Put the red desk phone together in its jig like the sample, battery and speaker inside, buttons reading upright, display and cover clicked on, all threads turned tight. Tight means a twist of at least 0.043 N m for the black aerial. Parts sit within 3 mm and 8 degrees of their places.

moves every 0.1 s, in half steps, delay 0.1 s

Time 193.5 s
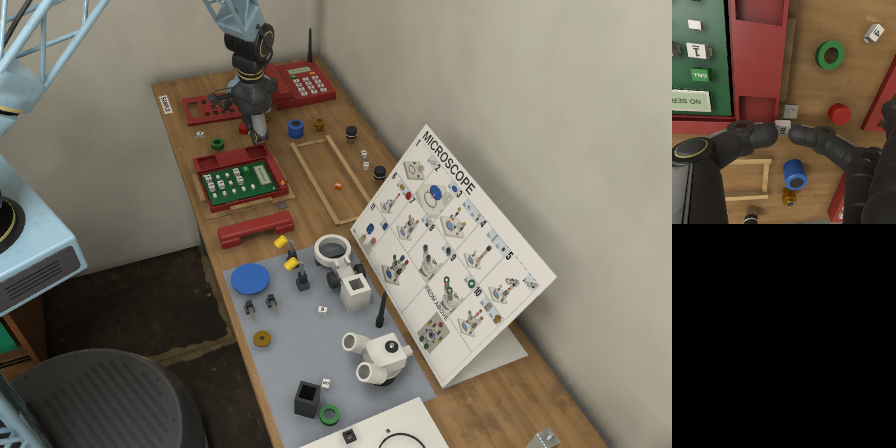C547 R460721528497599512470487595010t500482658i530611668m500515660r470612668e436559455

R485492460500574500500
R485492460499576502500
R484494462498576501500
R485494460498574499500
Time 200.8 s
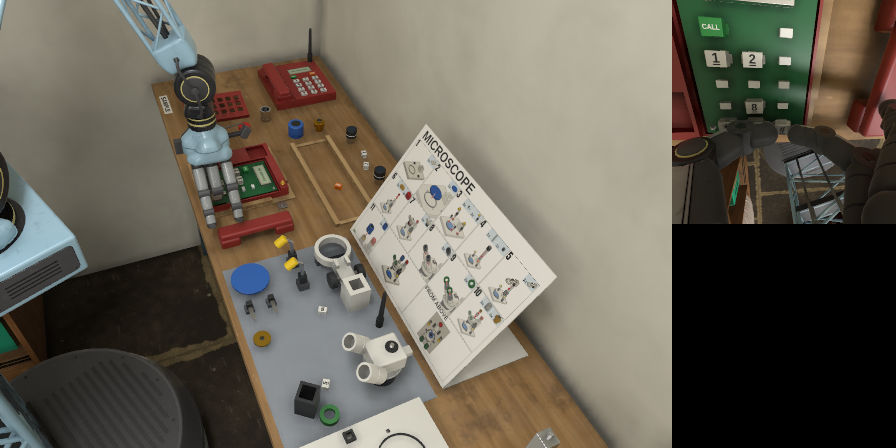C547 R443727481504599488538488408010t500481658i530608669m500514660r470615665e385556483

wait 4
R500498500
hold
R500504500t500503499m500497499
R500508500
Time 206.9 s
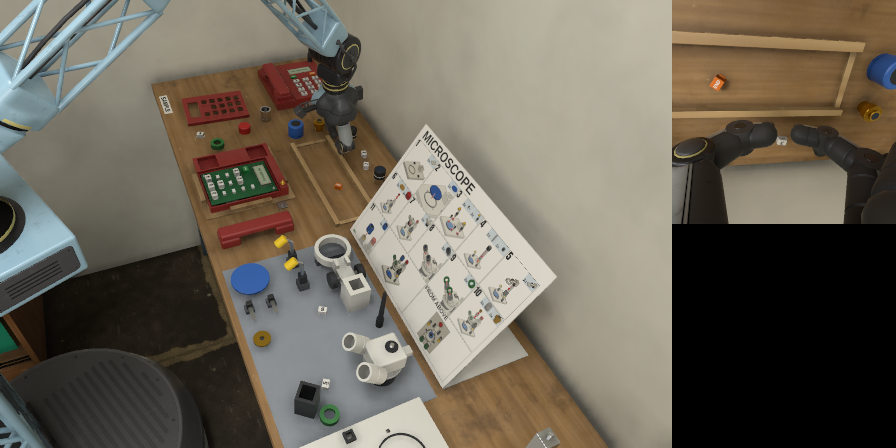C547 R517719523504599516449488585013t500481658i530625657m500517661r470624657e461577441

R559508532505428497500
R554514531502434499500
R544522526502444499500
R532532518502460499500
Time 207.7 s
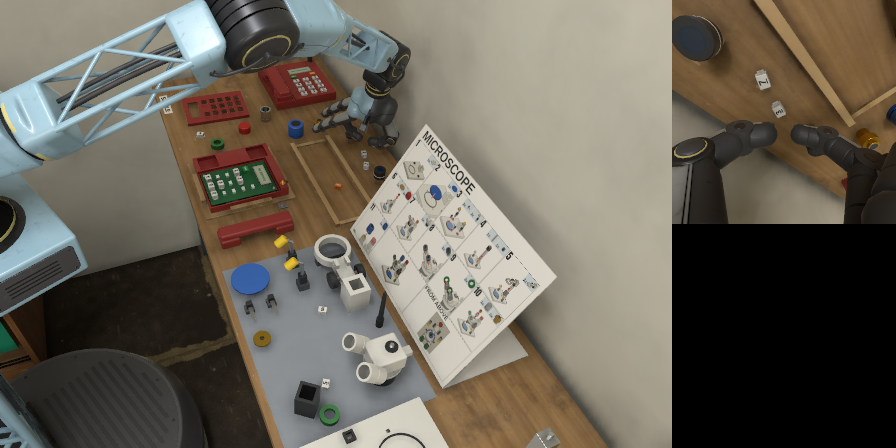C547 R533727531493598518407487535013t500481658i530625657m500517661r470624657e475601439

hold
R500510500500498500500t500498500m500502500
R500522500500496500500t500497500m500503500
R500528500500496500500
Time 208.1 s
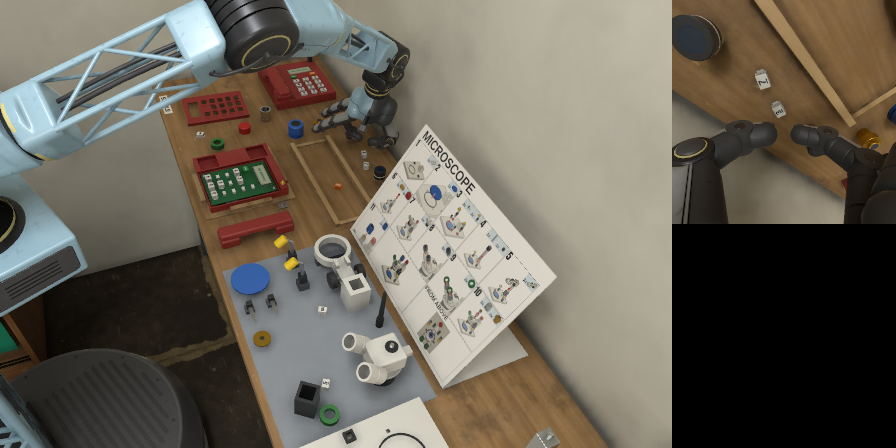C547 R533728531493598518407487535015t500480658i530625657m500518661r470624657e476602439

R500526500
R500520500500498500500
R500520500
R502520501
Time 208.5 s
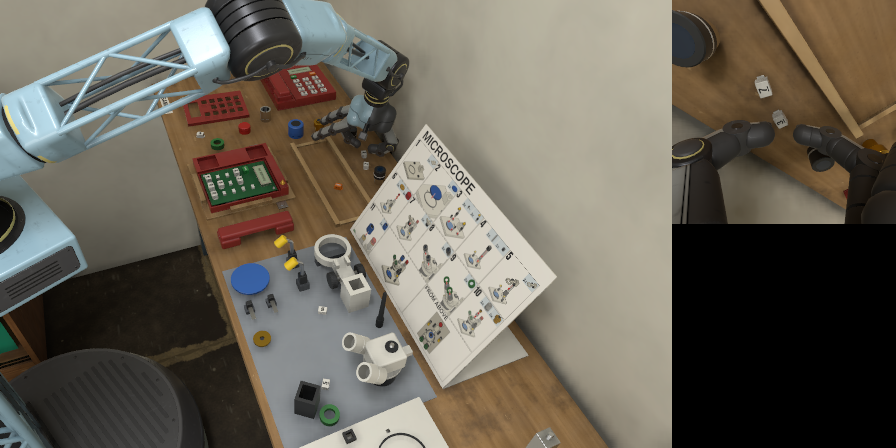C547 R533733531493598518406487533019t500478658i530625657m500520661r470624657e477606440

R500516500
R500510500
hold
hold
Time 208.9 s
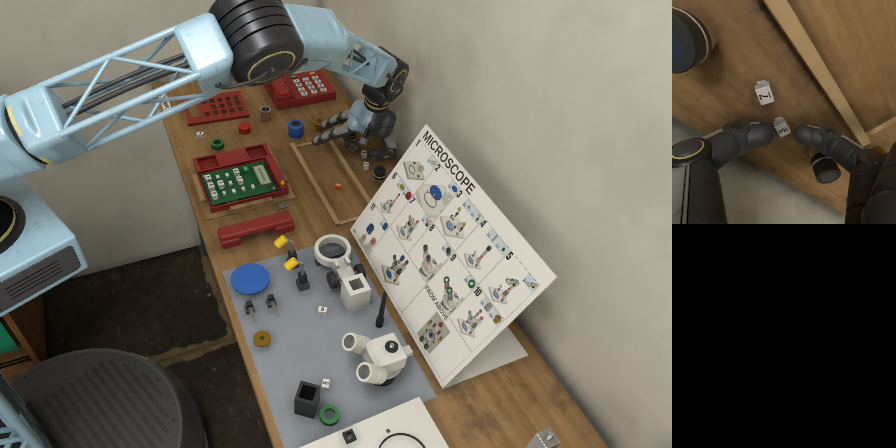C547 R533736531493598518406487533019t500478658i530625657m500520661r470624657e477607440

hold
Rt500505500m500496500
Rt500506500m500494500
Rt500506500
Rt500504500m500494499
Rt500503500m500494499
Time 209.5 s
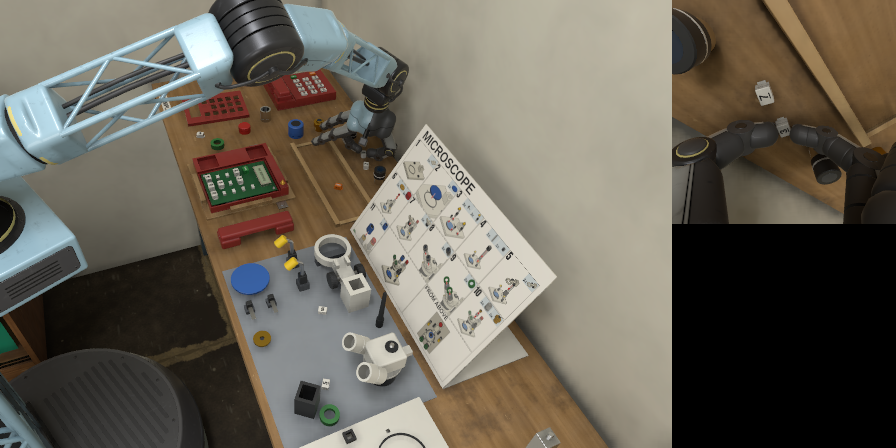C547 R533736531493598518406487533009t500483658i530625657m500515661r470624657e477607440

Rt500503500m500494500
Rt500500499i500498501m500498499r500499501
Ri500495504r500497503
Ri500494505r500496504
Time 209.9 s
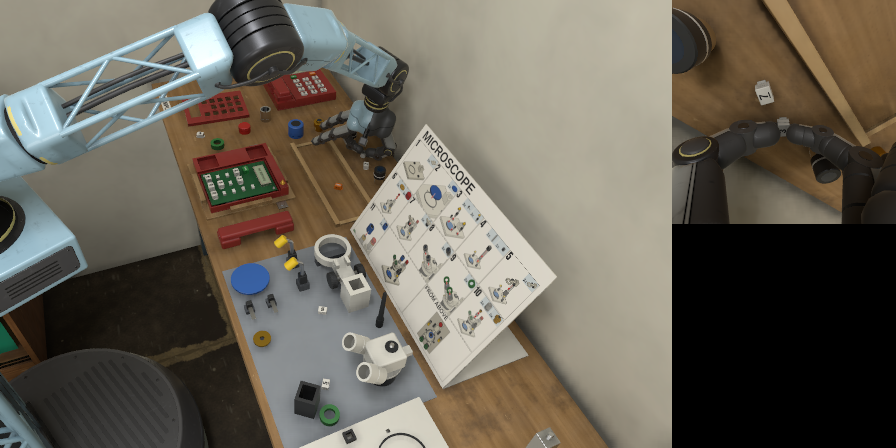C547 R533736531493598518406487533006t500484659i530623658m500512661r470624657e477607440

Rr500495505
Ri500496504r500494505
Rr500497502
Ri500497502r500500499
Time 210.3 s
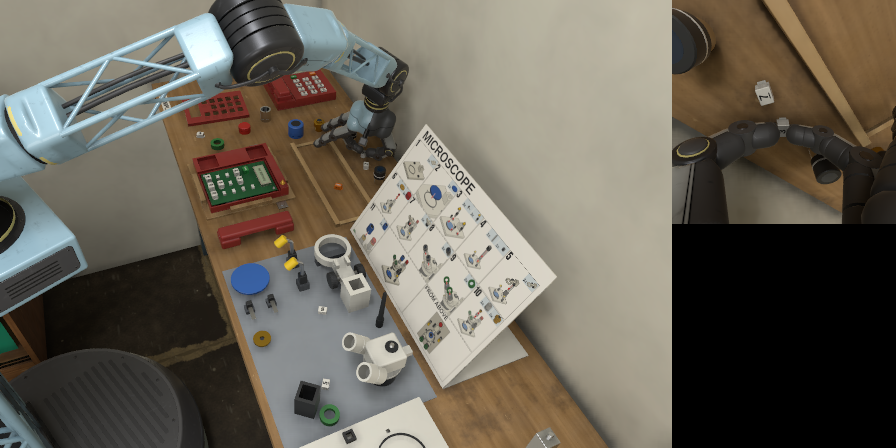C547 R533736531493598518406487533006t500483658i530618662m500512660r470618663e477607440

R496484499t500501499i500501499m500498499r500498501
R491460495500498500500t500502499i500501499m500497499r500496503
R470444483501492498500i500497502r500495504
R438450463501482498500r500495503
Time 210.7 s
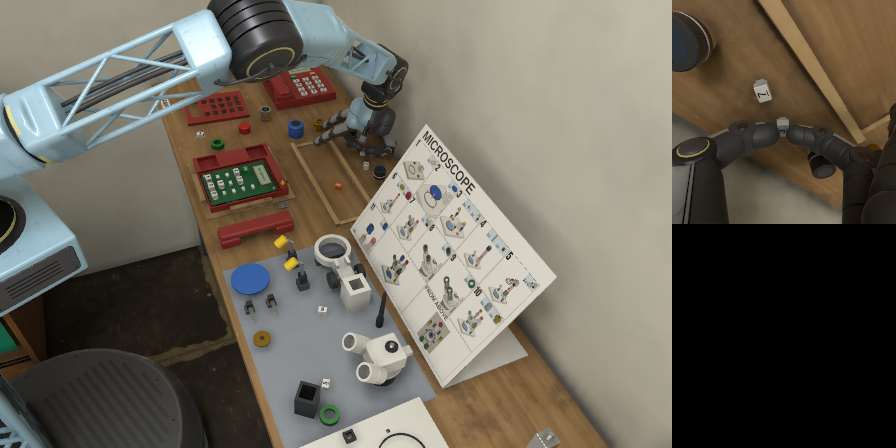C547 R531731530493598518406487532006t500483658i530618663m500512660r470615665e475601438

R414462447501476498500r500497502
R404472442499472498500i500496502m500497498
R401478441498472499500i500497502r500499501
R399480441498470499500
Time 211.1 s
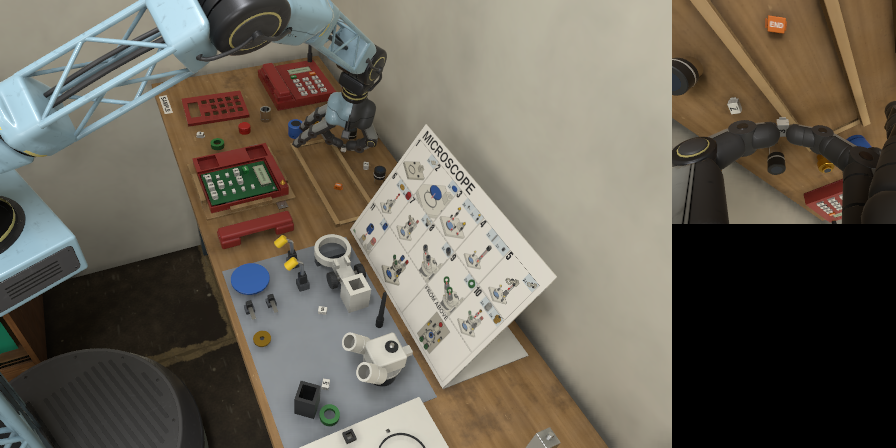C547 R514723520493598517402490515006t500483658i530612667m500512660r470611667e470583427

R399482439498470499500
R399486439498472499500
R399490441498472499500
R399492441500470500500
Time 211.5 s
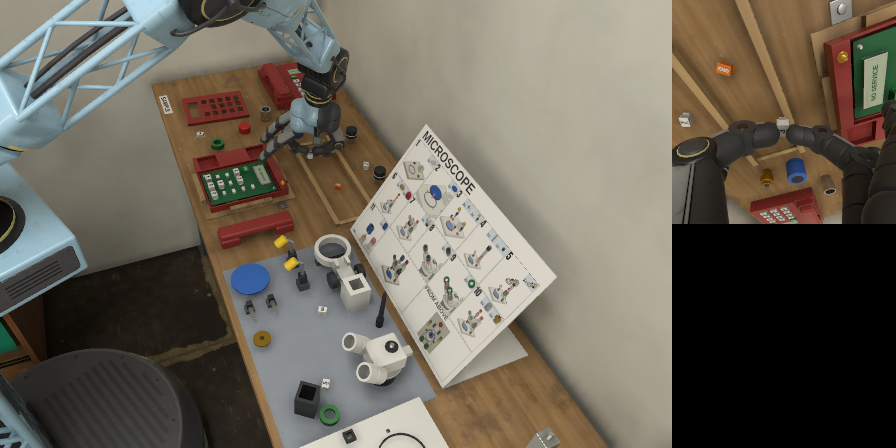C547 R492720507491598515400492494006t500483658i530611668m500512660r470610668e464570419

R399494441500470500500
R399494441500472500500
R404500444498472499500
R414510447498476499500
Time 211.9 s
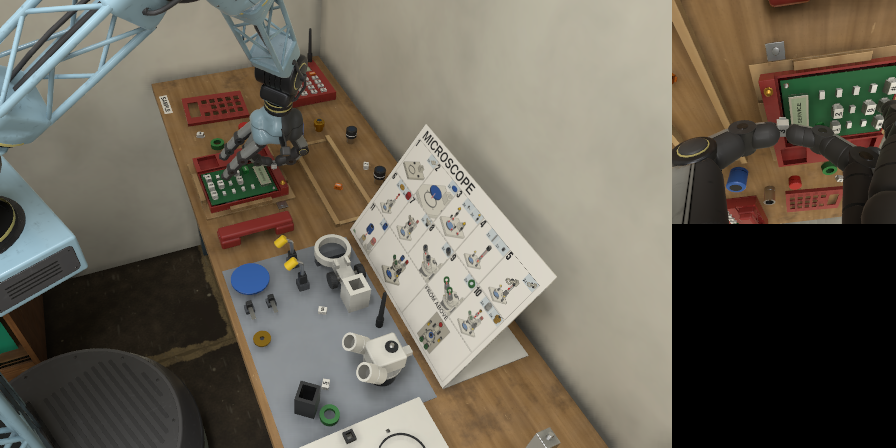C547 R471718495490599513404493474006t500483658i530611668m500512660r470610668e457560414

R434524462500482500500
R463536478500488500500
R484532491
R495518496
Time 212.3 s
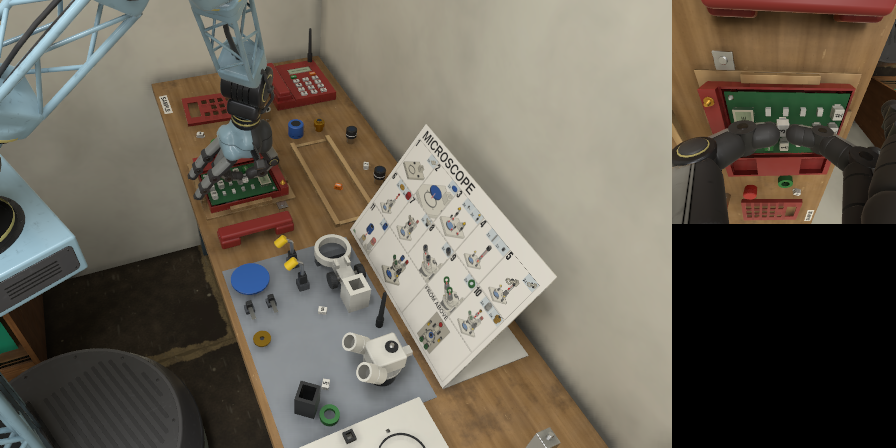C547 R459724488489599512408495462006t500483658i530611668m500512660r470610668e456560416

hold
hold
hold
R500502500i500499501
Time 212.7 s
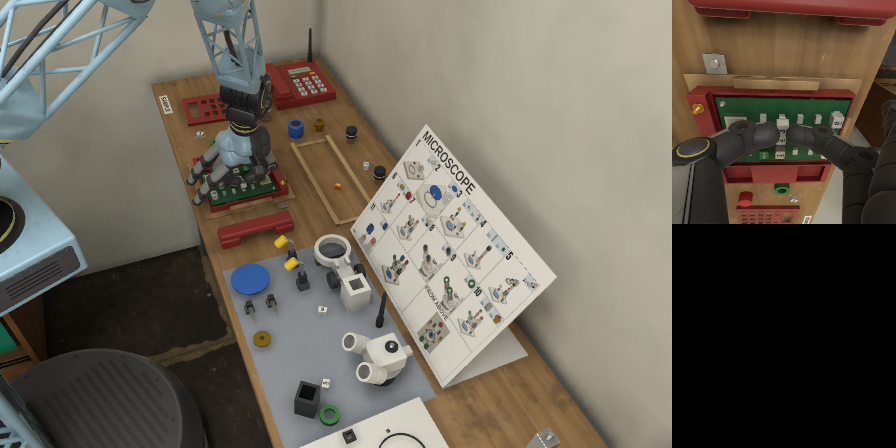C547 R459725488489599512408494462006t500483658i530611668m500512660r470610668e456560416

R499506502500498500500i500498501r500499501
R499510502r500498501
R500510500i500498501
R500510500
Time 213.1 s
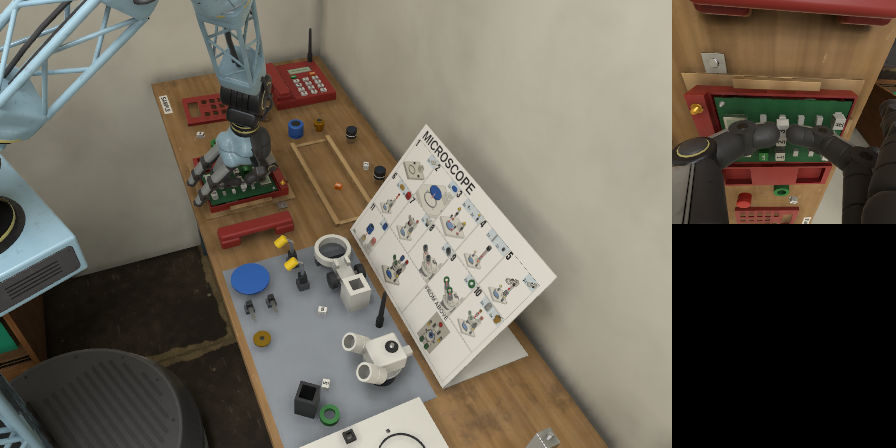C547 R459727488489599511408494461006t500483658i530609669m500512660r470609669e457561417

R500508500
R500508500
R500508500
R500508500
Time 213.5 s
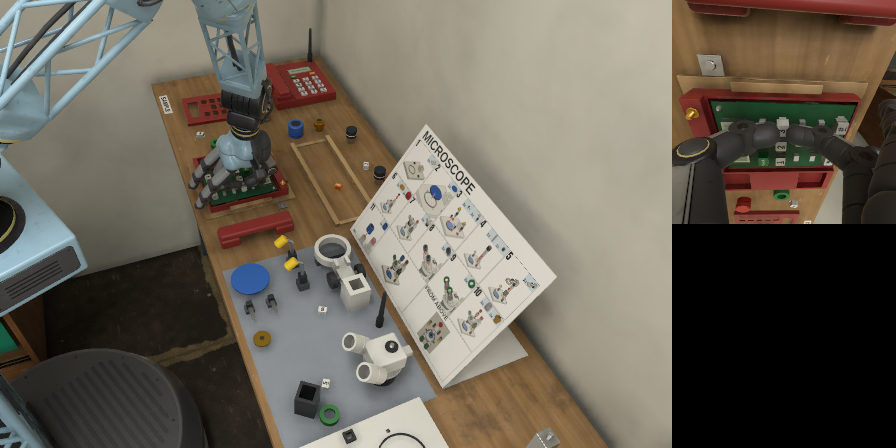C547 R459728488489599511408494462006t500483658i530608669m500512660r470608669e458562418

hold
R500500500
hold
hold
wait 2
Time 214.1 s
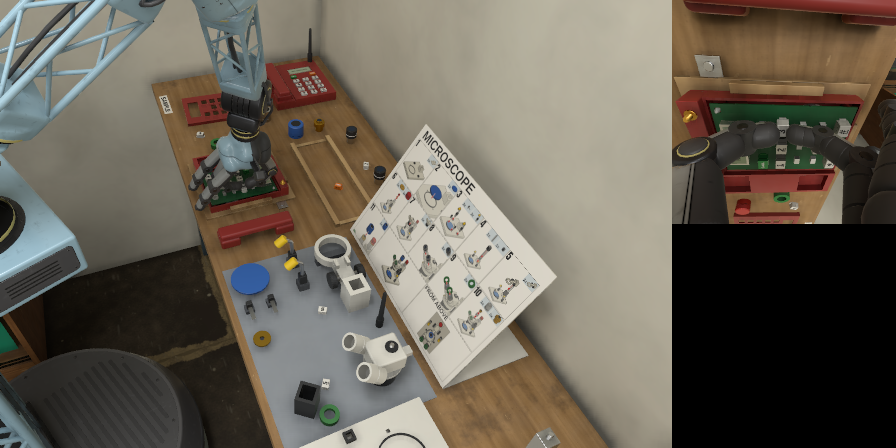C547 R459729488489599511408494462007t500483658i530608669m500513660r470608669e458563419

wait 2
Rt500501499m500499499
Rt500499500m500501500
hold
Rm500501500
Rt500497500i500505497m500504500r500505497
Rt500495500i500511493m500506500r500511493
Rt500497500i500512491r500512492
Rt500497500r500508494
Ri500504497
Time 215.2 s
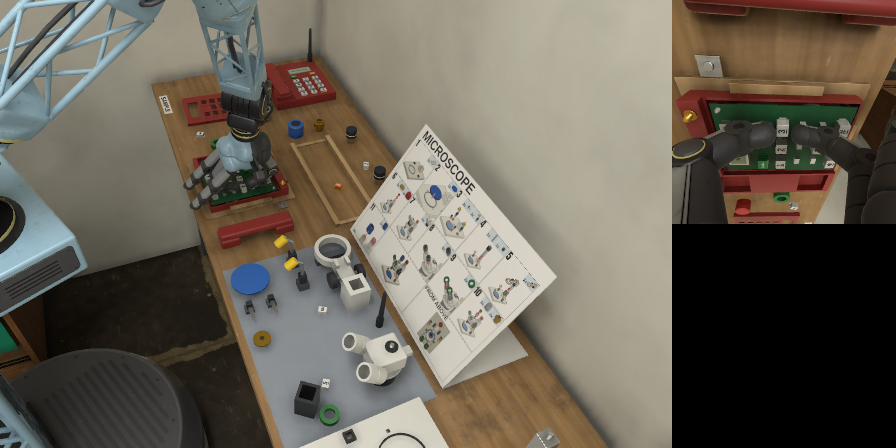C547 R459729488489599512408494462016t500479657i530618663m500518660r470621661e458562419

R500498500i500502499r500502498
R502480499500502500500i500502498r500501499
R508456500500508500500t500500501i500505496r500502498
R527448506498528499500r500503497
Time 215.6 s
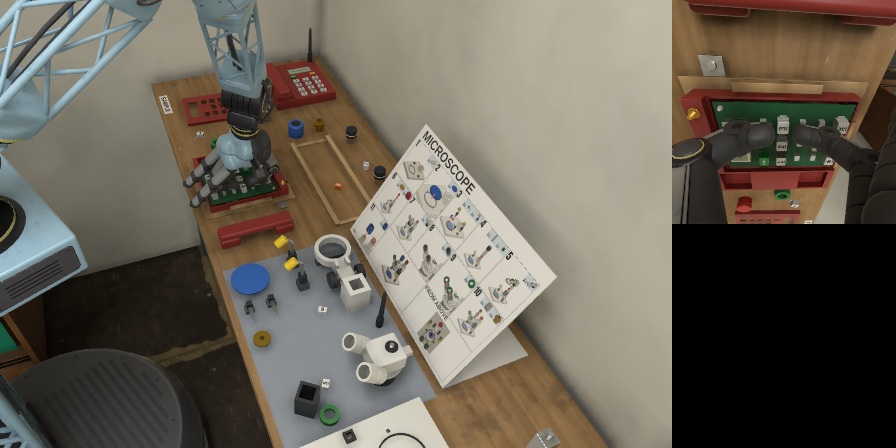C547 R460725488489599512407494464017t500478658i530619662m500519660r470619662e456560416

R551458511496554499500i500505496r500505496
R568476516496570501500
R573492515496574501500
R575502514494576500500i500501499r500505496
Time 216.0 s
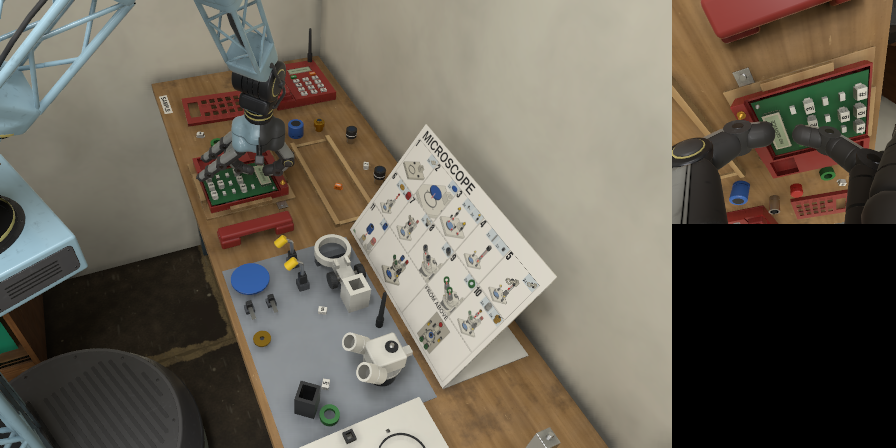C547 R473719491494599512401493509017t500478658i530624658m500519660r470622660e452556419

R572504517494576500500
R572504517494574500500r500502498
R573504513496574501500
R575504516495574503500
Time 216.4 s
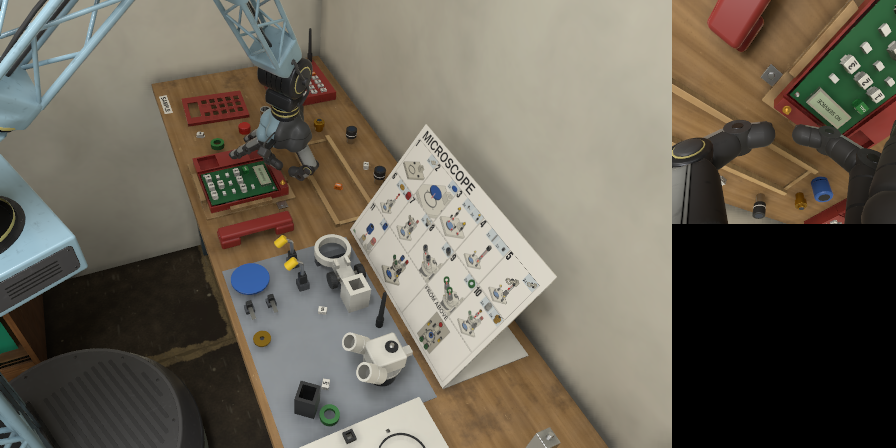C547 R488720494499600510420493560017t500478658i530623658m500519660r470624657e450558428

R575504516495574503500
R573506515497574503500
R573504515497574503500
R569506514499570504500
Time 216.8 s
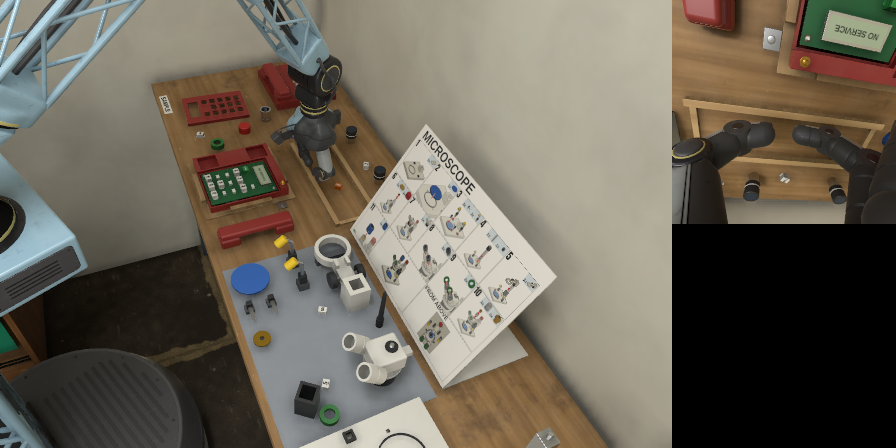C547 R504721497500600507464494593017t500478658i530623658m500519660r470624657e452563437

R562514514499564504500
R549522510499550502500
R536528506499534502500
R520522504500518500500
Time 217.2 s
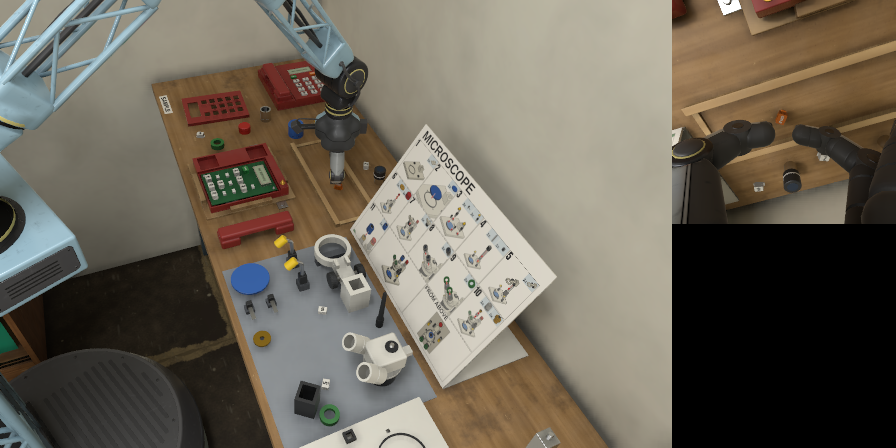C547 R514725499500600506501494600017t500478658i530623658m500519660r470624657e455570443

R508510500
hold
hold
R502510501
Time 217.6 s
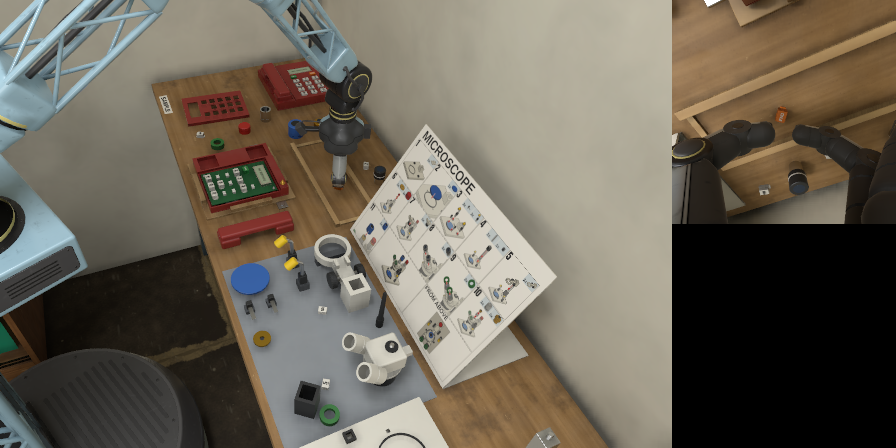C547 R515727499500600506504494600017t500478658i530623658m500519660r470624657e455571444

R501520502
R501526502
R501526502
R502522501
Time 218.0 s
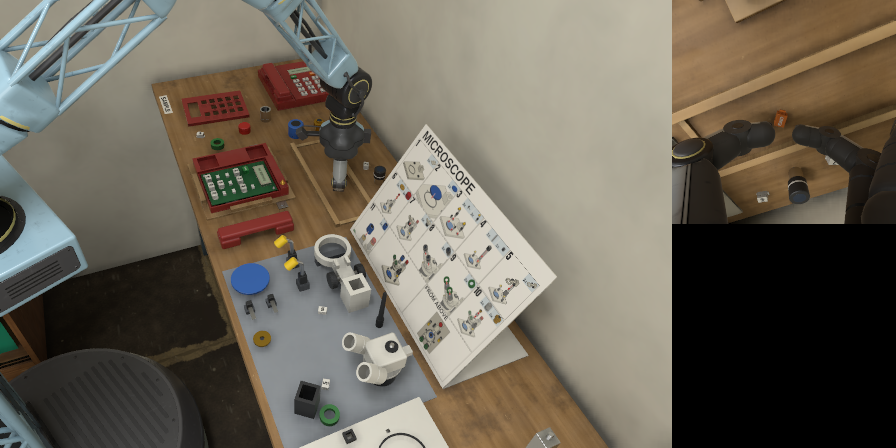C547 R516731500500600506503494600017t500478658i530623658m500519660r470624657e457574445

R502520501
R500516500
R500514500
R500508500
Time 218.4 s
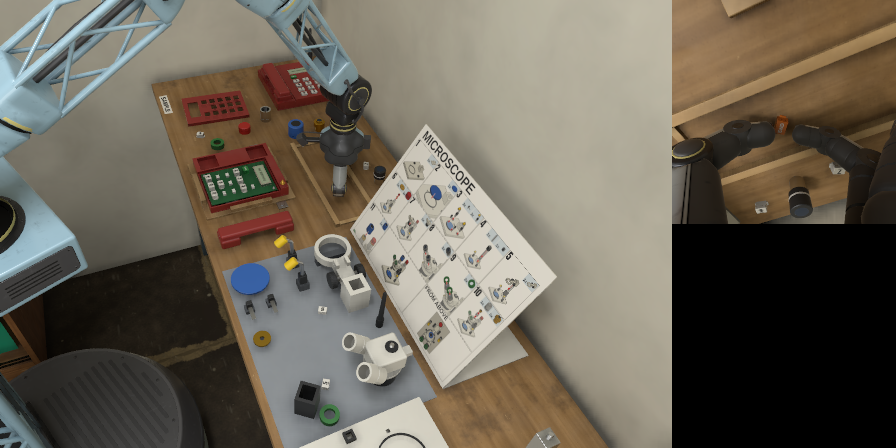C547 R516735500500600506503494600017t500478658i530623658m500519660r470624657e459577446

hold
R500500500
hold
Rt500502500m500498500
Rt500505500m500495500
hold
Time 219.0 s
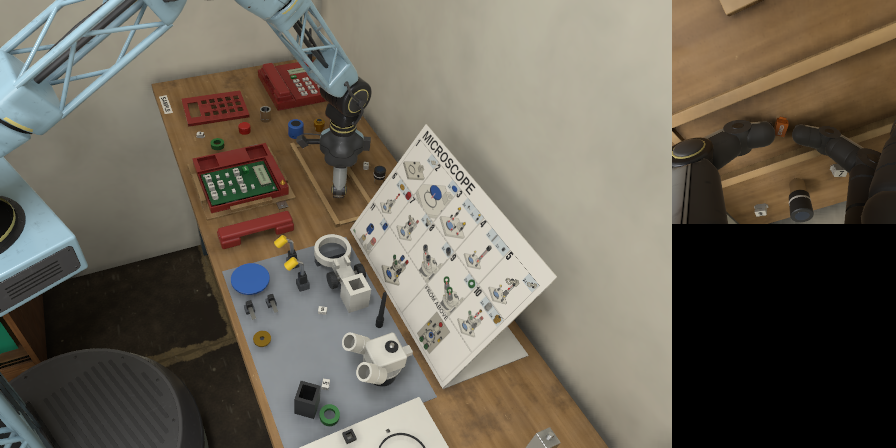C547 R516736500500600506503494600016t500479658i530623658m500518660r470624657e459577446

Rt500505500m500495500
Rt500504500m500495500
Rt500504500m500495500
Rt500499499m500499499
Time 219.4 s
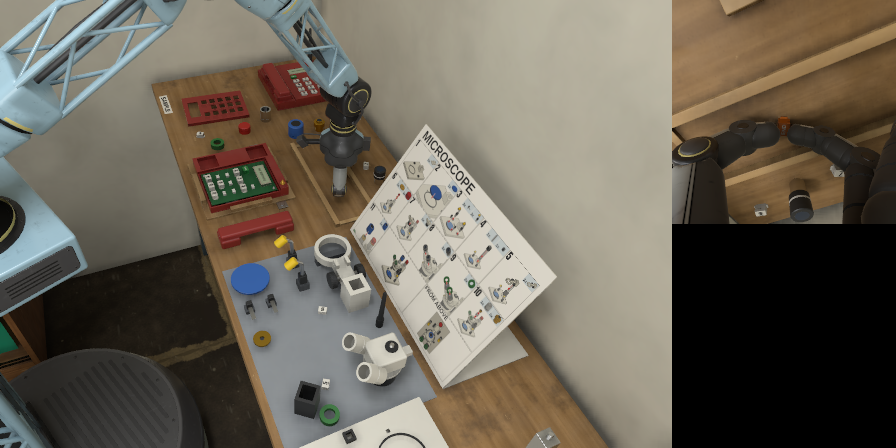C547 R516736500500600506503494600006t500484659i530623658m500513661r470624657e459577446

Rt500500498i500499500m500498498r500497502
Ri500498501r500495504
Rt500502499i500498502m500497499r500494505
Rr500495504
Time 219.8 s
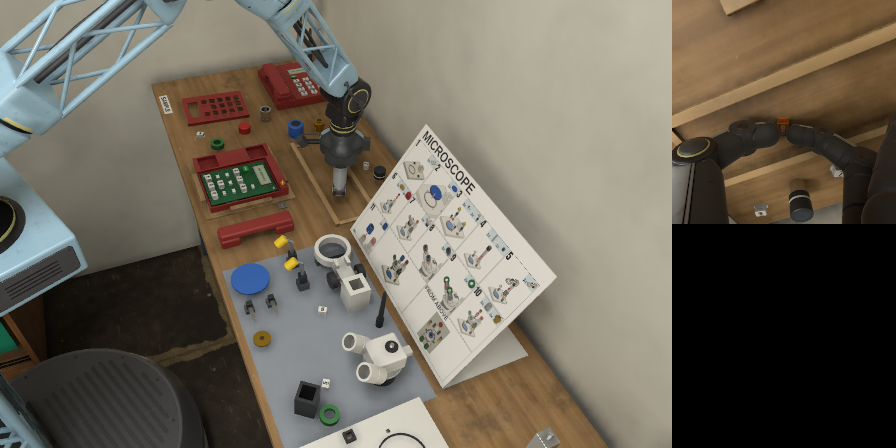C547 R516736500500600506503494600006t500483658i530618663m500512660r470621660e459577446

Ri500502498r500496503
Rr500497502
R498496499r500498502
R494474498500494500500t500503499i500501499m500496498r500497502
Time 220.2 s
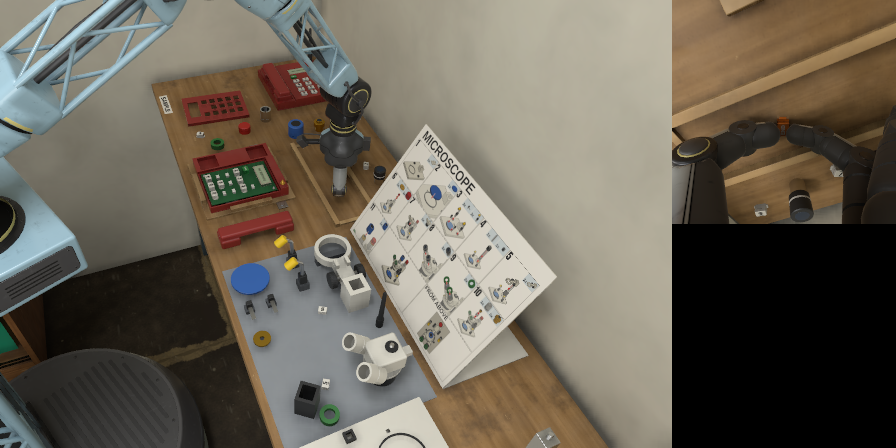C547 R516736500500600506503494600006t500484658i530616664m500512660r470616664e459577446

R484450497500484500500r500496503
R465444492502460501500i500502498
R443458489502438501500i500502498r500497502
R435468487502428501500
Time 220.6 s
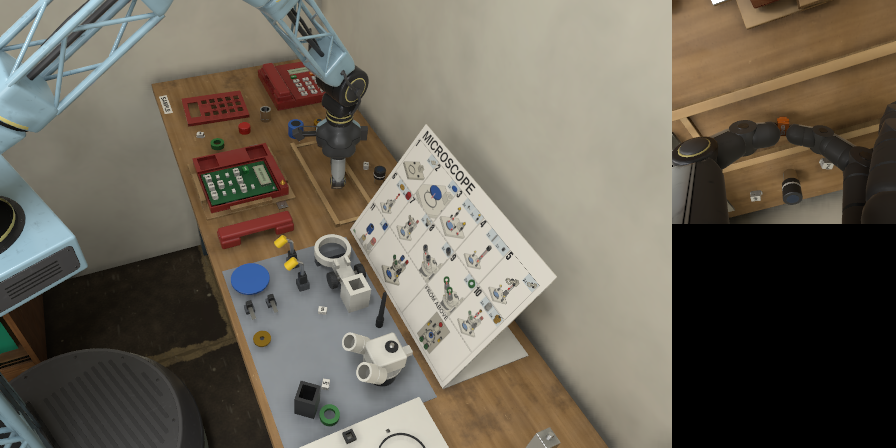C547 R511727499499600507483493598006t500484658i530614666m500512660r470613666e456569440

R433472488502424501500
R433476488501424502500
R433478488501424502500
R431484488501424504500
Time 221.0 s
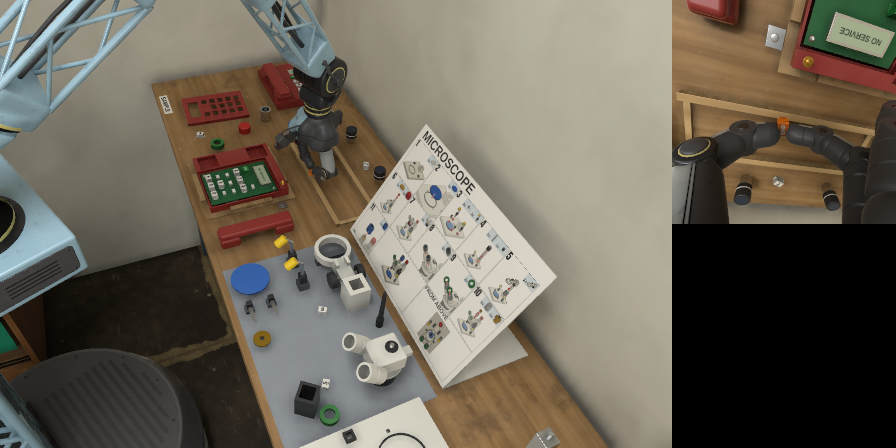C547 R497721496495600507434492575006t500484658i530612668m500512660r470611667e454563430

R431488488501424504500
R433492488499426504500
R434492489499426502500
R433492488501424502500
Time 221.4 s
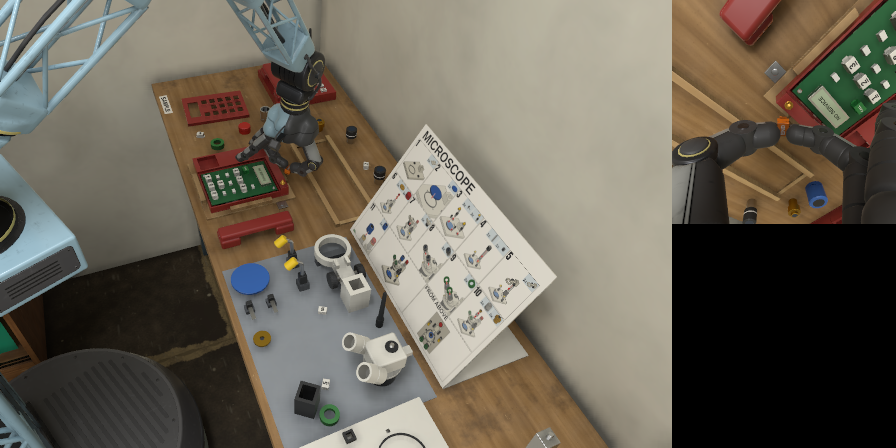C547 R482718494491600503405491529006t500484658i530612668m500512660r470611667e454560425

R435496487501426504500
R439508488499432504500
R446522492497440503500
R462532495499458502500
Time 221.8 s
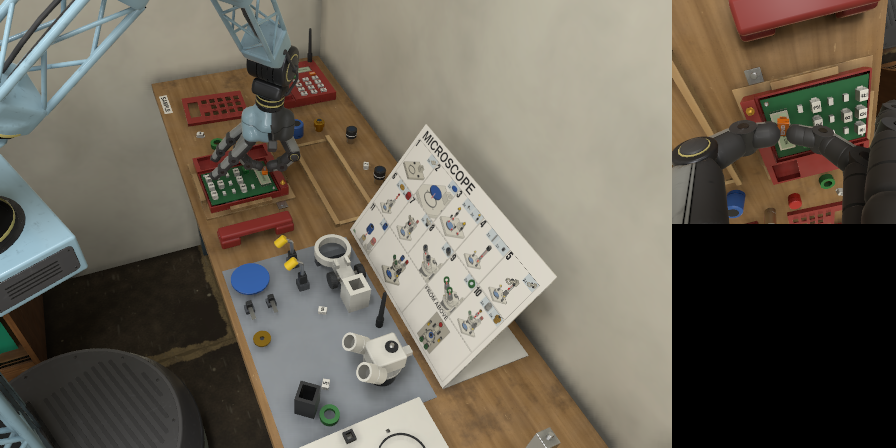C547 R469719491489599498403489477006t500484658i530612668m500512660r470611667e455560423

R478536498499476502500
R490526497
R498510499500498500500
hold
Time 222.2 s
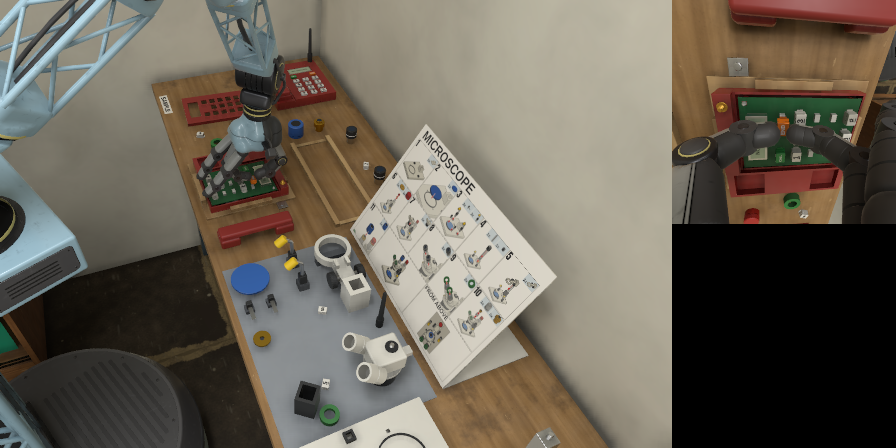C547 R465725491489599496408488462006t500484658i530612668m500512660r470611667e457563425

hold
Ri500505496r500499501
R500504500m500495498r500498501
R501508498i500504497
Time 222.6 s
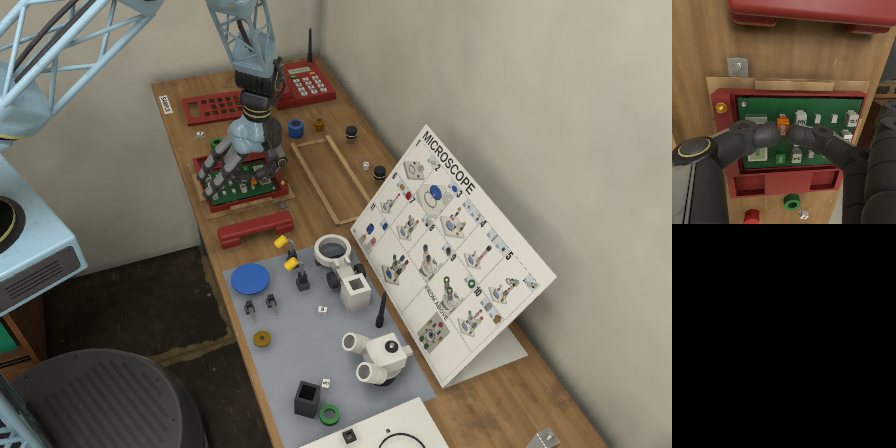C547 R465725491489599496408488462006t500484658i530612668m500512660r470610668e457563425

R501512498r500498501
R501512498
R500512500
R500510500
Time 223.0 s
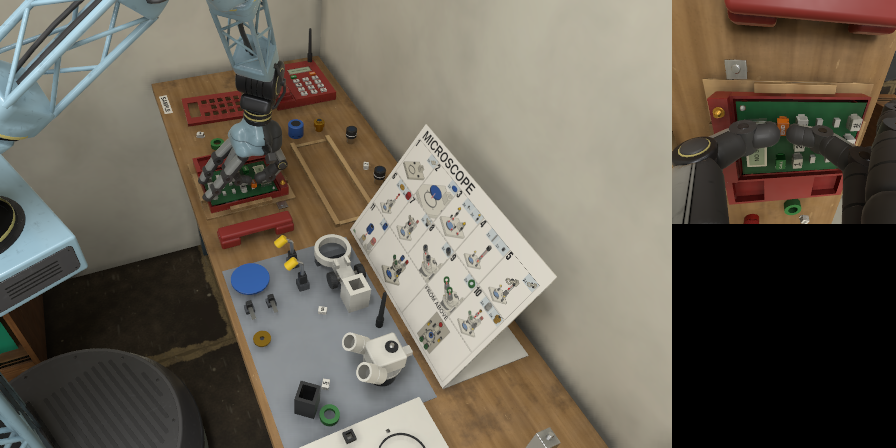C547 R465728490489599496408488462005t500484659i530612667m500512661r470609669e458565426

R500508500
hold
hold
hold
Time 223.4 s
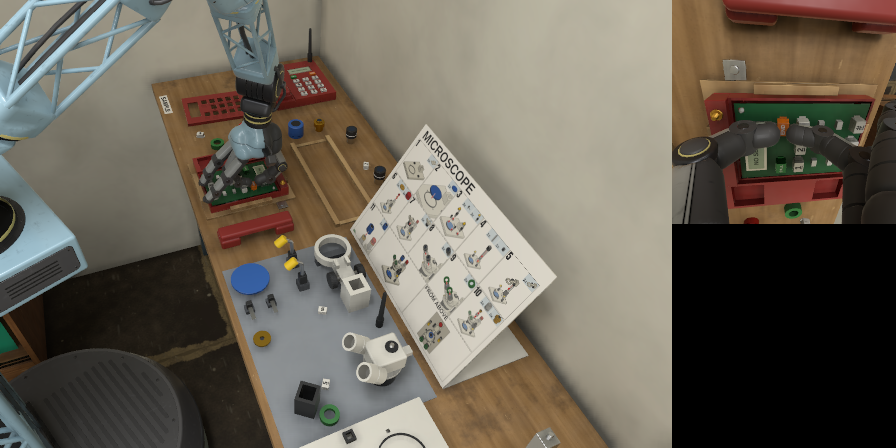C547 R465729490489599496408488462005t500484658i530613667m500512661r470608669e458566426

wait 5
Rt500502499i500502499m500497498
Rt500501500i500501500m500499500
Rt500499500m500501500
hold
Rt500498500m500502500
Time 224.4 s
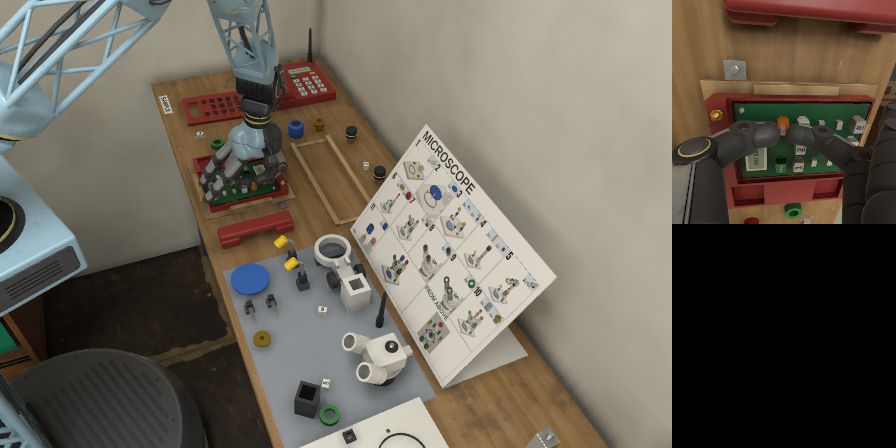C547 R465729490489599496408488462006t500483658i530612667m500513661r470608669e458566426

R500498500t500497500m500502500
Rt500495500m500503500
Rt500496500i500502498m500503500r500502499
Rt500499500i500507494r500509494
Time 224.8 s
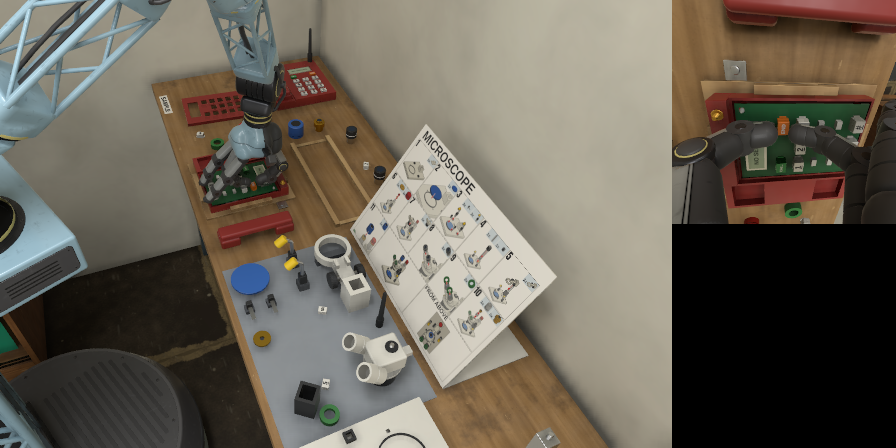C547 R465728490489599496408488462013t500480658i530612668m500516661r470609669e458565426

Rt500501500i500510492r500511492
R499492502i500511491m500501499r500512491
R497468503500502500500i500508494m500500499
R487452515i500505496r500505496
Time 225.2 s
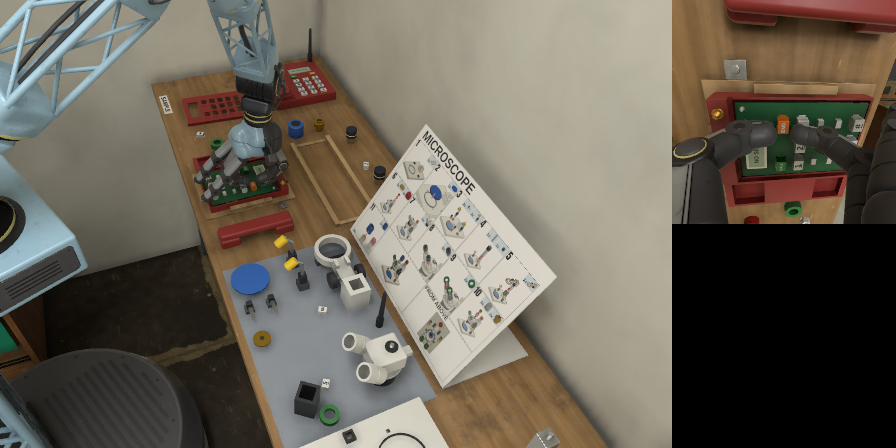C547 R465726491489599496408488463013t500480658i530617663m500517660r470622659e457564425

R467452542501504498500i500505496r500503498
R448468568501506496500i500505495
R436488583502508494500r500501499
R433502586502508494500i500504496
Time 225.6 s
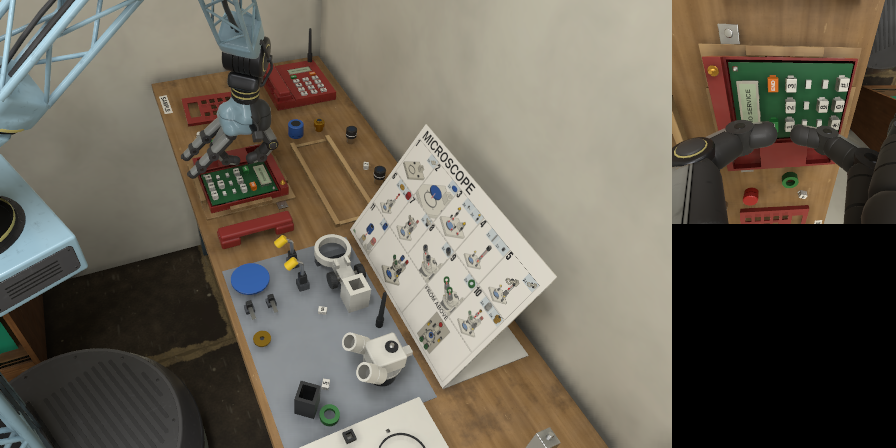C547 R455719503491600497406491467013t500480658i530621661m500517660r470624657e450559433

R434506587502508494500
R434506589502508494500i500505496
R433506586504508495500i500505496
R432506588503508497500
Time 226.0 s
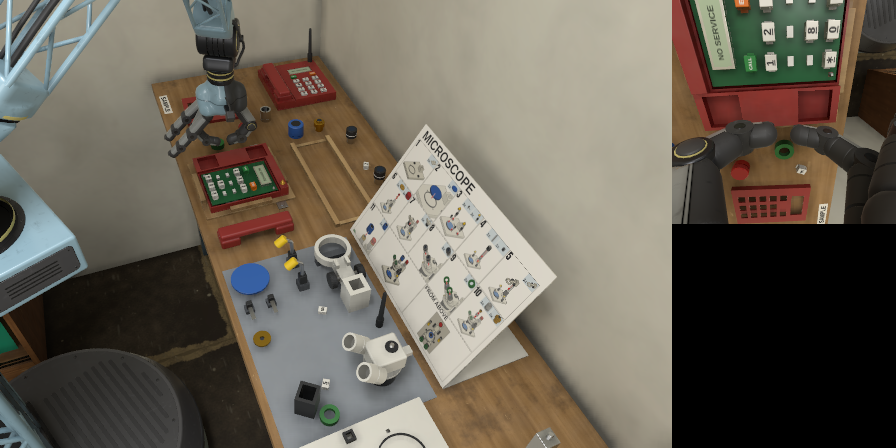C547 R441720522495600499404495472013t500480658i530624658m500517660r470624657e442560449

R434506587501510496500i500501499
R436508583502508494500i500501499
R442512577502506494500
R453518561503506497500
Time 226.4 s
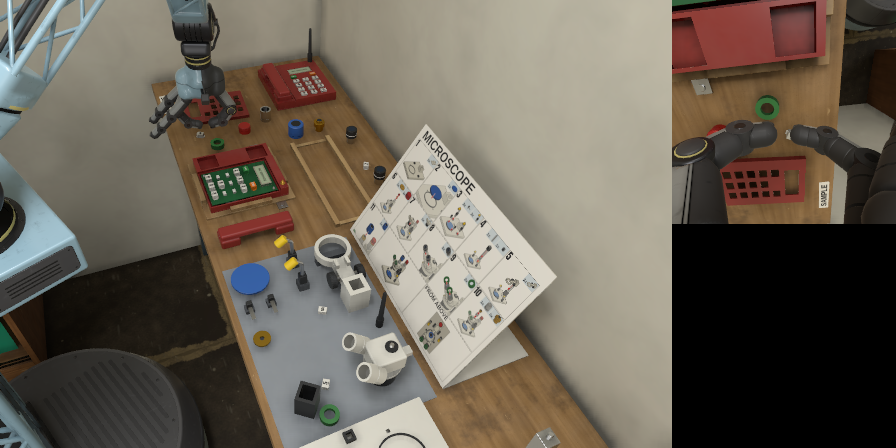C547 R428722539499600499402499478013t500480658i530623658m500517660r470624657e433564464

R471526541502504499500
R483526522502502499500
R493514508
hold
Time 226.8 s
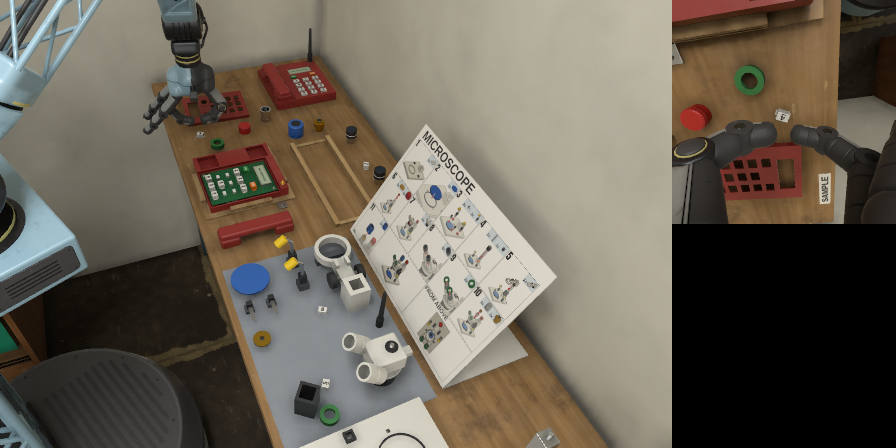C547 R424727545500600500402500481013t500481658i530623658m500517660r470624657e430568471

hold
hold
R499510502t500499499m500501500
R501520504500502500500t500497499m500504500
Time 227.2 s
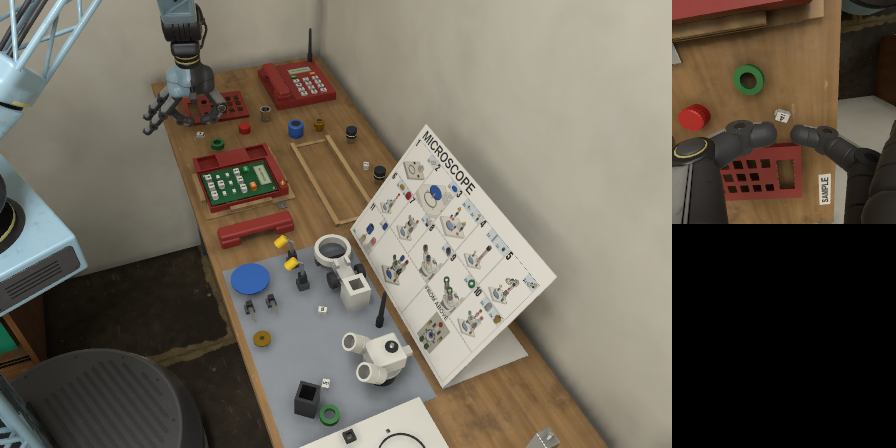C547 R424727545500600500402500480013t500480658i530623658m500517660r470624657e430568471

R501526504t500497500
R501524504500502500500
R500522500
R500520500t500499500
